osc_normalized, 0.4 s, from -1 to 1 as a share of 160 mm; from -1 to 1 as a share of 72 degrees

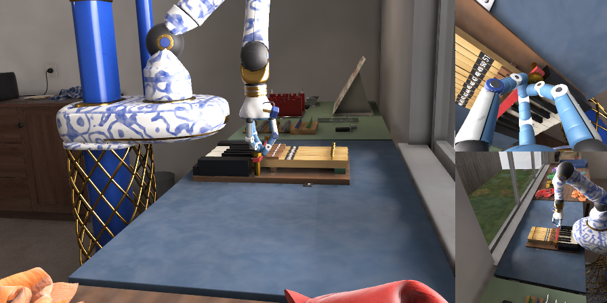R 347 -110 848, 1 0 -100, -99 -16 -1, 8, tips 0 -13 147, -8 3 136, -9 -10 140. Base. Camera 564 -1319 1137, -24 94 -23, 97 23 -5

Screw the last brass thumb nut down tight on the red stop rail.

[0.003, -0.004, -0.002, 0.004, 0.000, -0.151, 1.00, 0.000, -0.068, 0.039, 0.076, 0.044, 0.050, -0.077, 0.046, 0.057, 0.000, 0.000, 0.000]
